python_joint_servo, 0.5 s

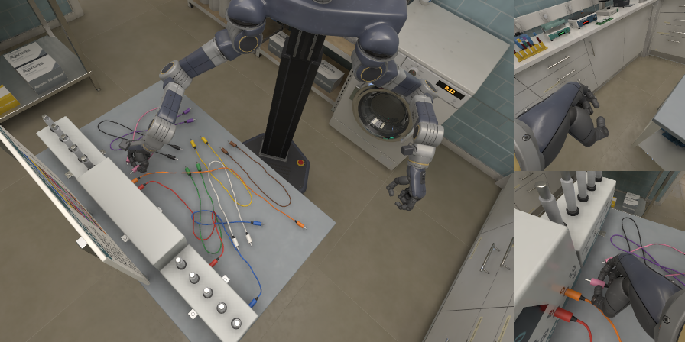R joints 62 56 -71 83 21 -100 136, 517 -472 45, 48 -1 -88, -49 -83 -26, 2, tips 18 34 106, 19 57 108, 7 45 62, -10 42 56, -22 42 51. L joints 101 63 -81 113 59 -65 51, 443 399 131, 24 -35 -91, -82 -57 0, 9, tips 17 -30 106, 18 -65 108, 7 -43 74, -10 -40 66, -21 -39 60. Torso joints 581. Base. Camera 920 -46 982, -48 -2 -88, -22 97 10
right.servo_j([1.088, 0.976, -1.231, 1.443, 0.369, -1.749, 2.374])
right.gripper.move(0.002)
right.move_thumb(0.018, 0.034, 0.106)
right.move_index(0.019, 0.057, 0.108)
right.move_middle(0.007, 0.045, 0.062)
right.move_ring(-0.010, 0.042, 0.056)
right.move_little(-0.022, 0.042, 0.051)
left.servo_j([1.759, 1.106, -1.414, 1.975, 1.022, -1.134, 0.890])
left.gripper.move(0.009)
left.move_thumb(0.017, -0.030, 0.106)
left.move_index(0.018, -0.065, 0.108)
left.move_middle(0.007, -0.043, 0.074)
left.move_ring(-0.010, -0.040, 0.066)
left.move_little(-0.021, -0.039, 0.060)
torso.move(0.581)
base.move(0.000, 0.000, 0.000)

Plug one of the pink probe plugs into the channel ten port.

right.servo_j([1.018, 1.003, -1.192, 1.340, 0.369, -1.746, 2.409])
right.gripper.move(0.000)
right.move_thumb(0.018, 0.038, 0.104)
right.move_index(0.020, 0.051, 0.105)
right.move_middle(0.007, 0.045, 0.063)
right.move_ring(-0.010, 0.043, 0.055)
right.move_little(-0.021, 0.041, 0.051)
left.move_index(0.017, -0.064, 0.108)
